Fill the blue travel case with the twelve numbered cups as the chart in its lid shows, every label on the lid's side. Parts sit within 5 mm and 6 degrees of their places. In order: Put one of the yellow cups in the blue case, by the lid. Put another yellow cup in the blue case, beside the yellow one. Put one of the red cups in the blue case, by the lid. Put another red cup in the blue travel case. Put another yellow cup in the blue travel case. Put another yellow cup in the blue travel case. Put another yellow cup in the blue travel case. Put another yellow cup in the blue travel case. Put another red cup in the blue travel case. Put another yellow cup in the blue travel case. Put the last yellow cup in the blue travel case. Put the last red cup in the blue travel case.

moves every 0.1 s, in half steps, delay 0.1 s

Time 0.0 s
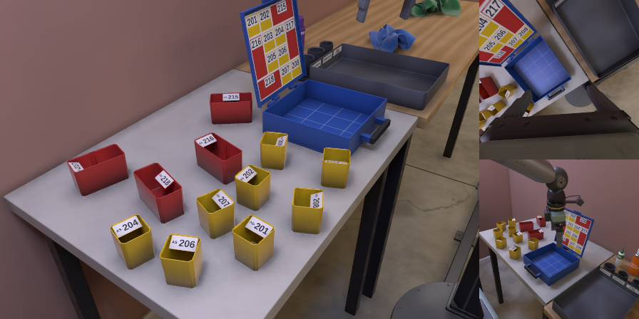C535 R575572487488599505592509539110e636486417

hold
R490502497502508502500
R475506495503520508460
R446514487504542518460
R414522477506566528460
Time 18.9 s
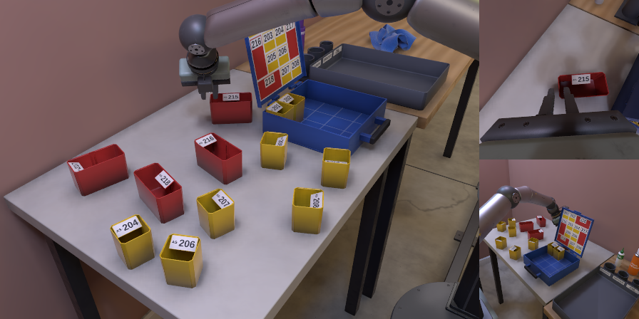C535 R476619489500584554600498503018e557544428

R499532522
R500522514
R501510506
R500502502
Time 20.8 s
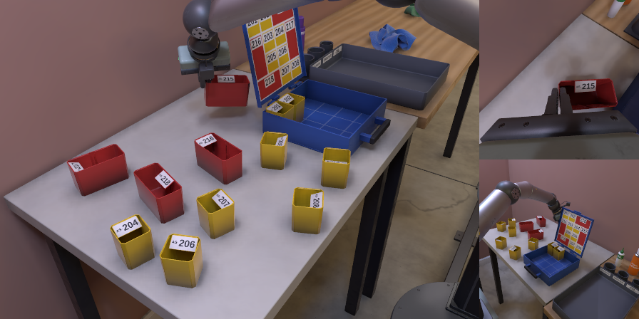C535 R472606485485584552595498531002e565529427

R478500436500428500500
R486512453500448500500
R493508475500470500500
R496506488500486500500
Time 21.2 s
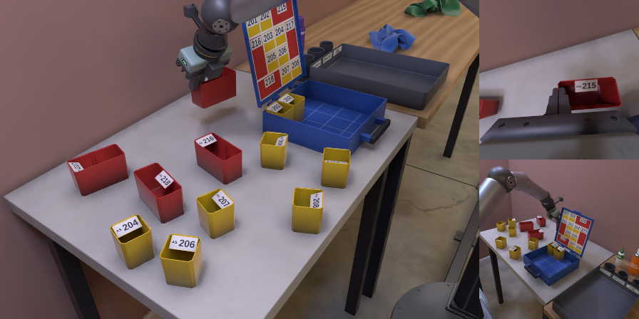C535 R467605473463584540571498570001e571522429

hold
hold
hold
hold
R500508502
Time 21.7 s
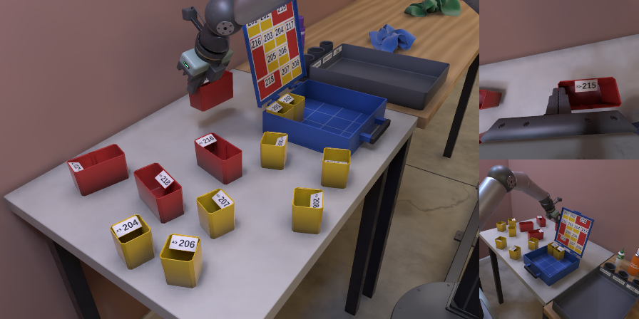C535 R467605472462584539569498573001e571521429

R500518502
R500536502
R500548500
R500556500
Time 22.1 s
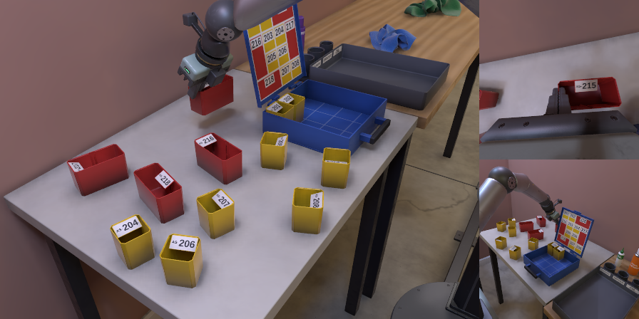C535 R467611473462584539569498573001e569524429

R500558500
R500548500
R500536500
R500520498
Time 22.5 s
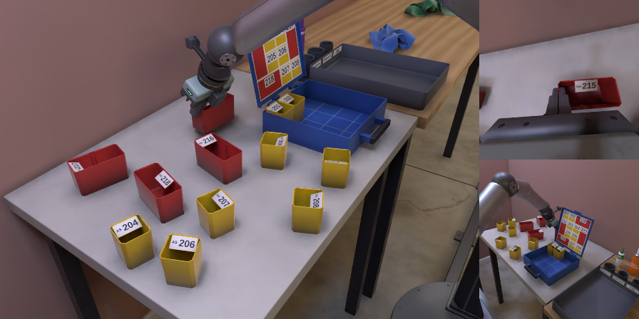C535 R467622473462584539569498573001e565529429

R500510498498500500510
R500502500498500500508
hold
hold
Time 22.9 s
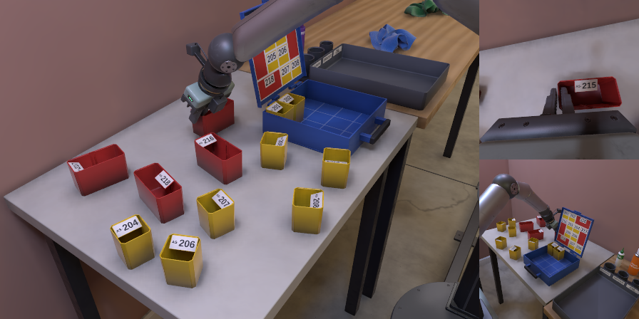C535 R467624472462584538569498573008e565529429

hold
hold
R507486493
R512472486
R521454477500502500500
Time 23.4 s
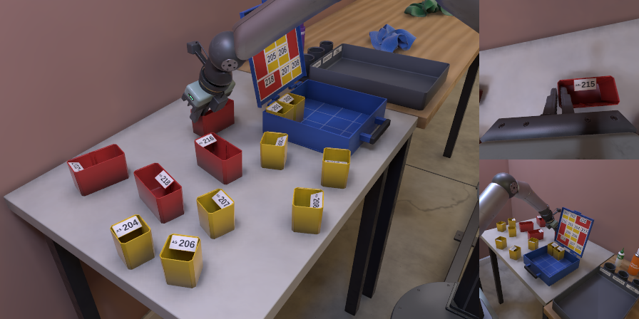C535 R468621471461584538569499573008e567527428

R527446472496508502500
R522456471489524511500
R517476474482542518540
R513490472478560529540
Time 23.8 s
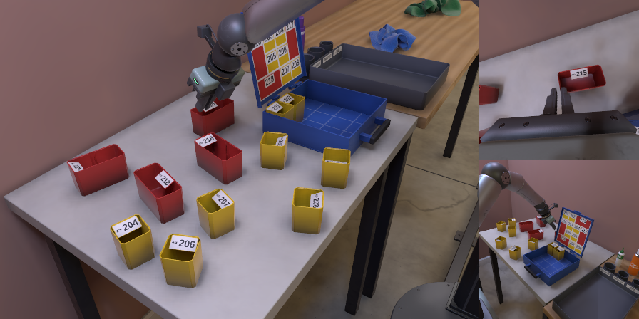C535 R473612465462584539580510559009e572518422

R513494472473574540540
R513496472471578544529
R513496478470578546500
R514496496467576545500
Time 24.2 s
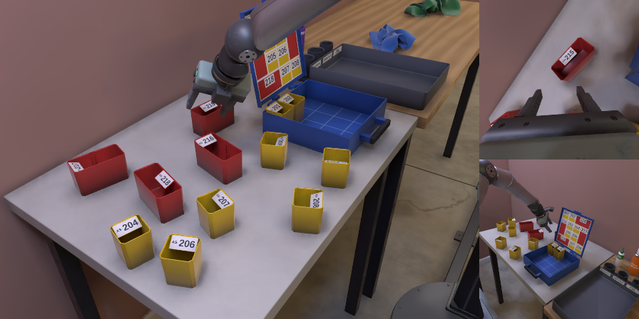C535 R476611459458580544589545502068e573516407

R510496519465576543500
R506496531465578541500
R500498532465576541500
R498498534465574541500
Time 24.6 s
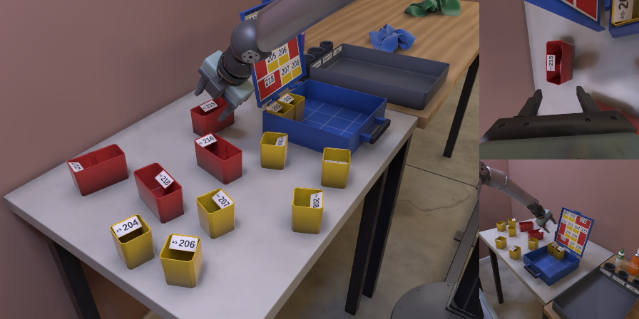C535 R477610464459578547554562443068e571518402

R499500536465576539500e482524488
R500500532462578533500
R500502530457578528500
R502504532452582516500
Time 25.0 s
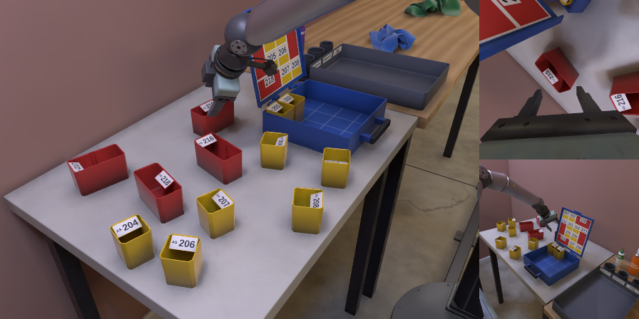C535 R477610472466582546494546412068e567524402

R504510528446582503500
R505516524446580491500
R507518521452572484500
R506518513466550484500
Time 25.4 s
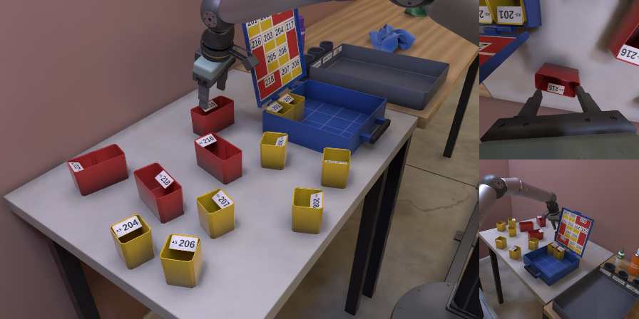C535 R478613477492597523441514420068e559537418

R505512507480528488500
R502506502491512495500
R500502502498504498500
hold
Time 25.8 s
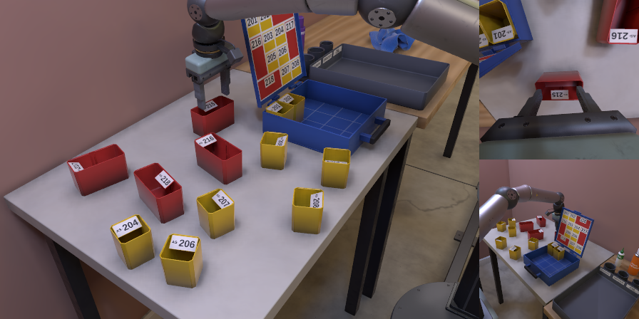C535 R479615478500599515432511428068e556544425

hold
R500520502
R499538504
R499542506
